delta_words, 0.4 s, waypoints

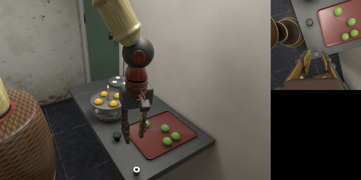R 10 415 449, -1 100 1, 95 0 31, 38. Base. Camera 1323, 2 49 87, 100 -4 0

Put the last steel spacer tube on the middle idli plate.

R right 14 down 78 near 42 tipnear 1 cw 5 B500500500
